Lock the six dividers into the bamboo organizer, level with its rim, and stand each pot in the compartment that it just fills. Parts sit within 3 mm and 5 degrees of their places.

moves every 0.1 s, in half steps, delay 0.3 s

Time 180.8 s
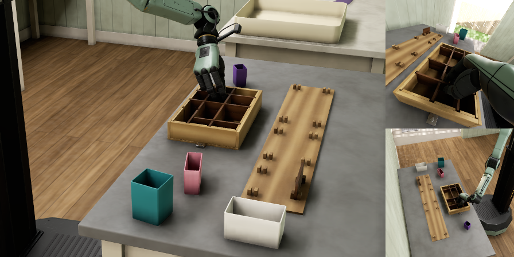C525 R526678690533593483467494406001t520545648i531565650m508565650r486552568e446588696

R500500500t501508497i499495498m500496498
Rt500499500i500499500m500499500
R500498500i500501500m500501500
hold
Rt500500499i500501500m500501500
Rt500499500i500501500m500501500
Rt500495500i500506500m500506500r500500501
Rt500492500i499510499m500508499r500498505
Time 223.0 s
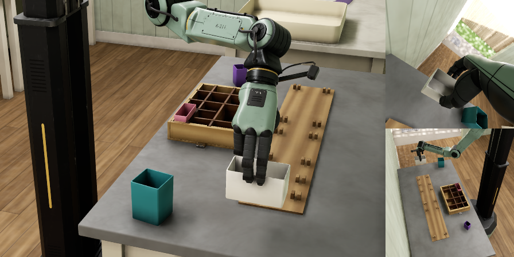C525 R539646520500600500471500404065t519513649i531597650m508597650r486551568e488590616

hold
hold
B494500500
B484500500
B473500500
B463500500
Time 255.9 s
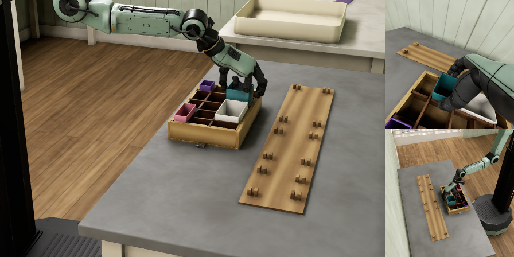C525 R540664675509594533596501471085t519504649i531608650m508608650r486549579e419602668

R485406503473480484500
R482424505465476480500
R481448508464474478500
R483472507470478479500
R489486505478482481500
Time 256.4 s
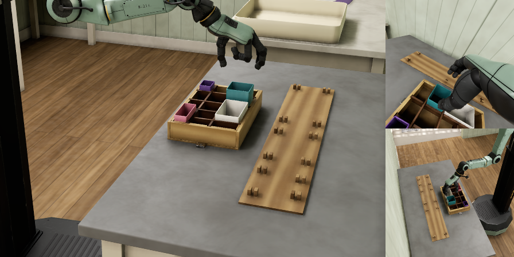C525 R537642674517597517598485484084t519504649i531608650m508608650r486549580e412603669

R492496503486488485500
R494502502492492491500
hold
hold
hold
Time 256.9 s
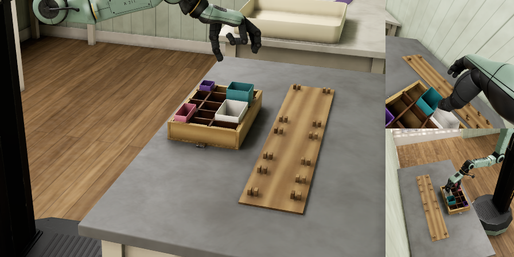C525 R535637675531595502595469503084t519504649i531608650m508608650r486549580e404605670

hold
hold
hold
hold
hold
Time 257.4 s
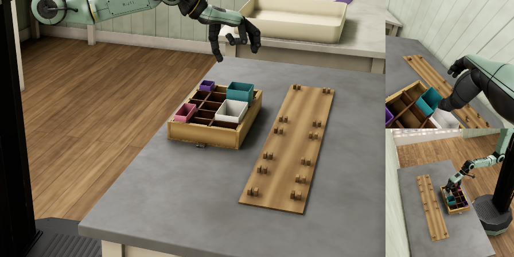C525 R535638675531595502595469503084t519504649i531608650m508608650r486549580e403605670

hold
hold
hold
hold
hold
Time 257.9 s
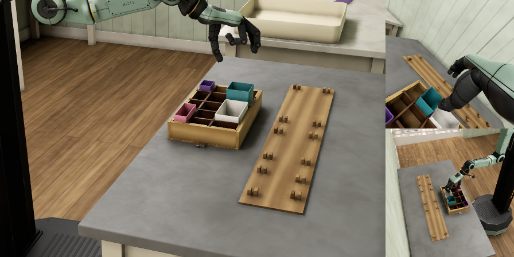C525 R535638675531595502595469503084t519504649i531608650m508608650r486549580e403605670

done
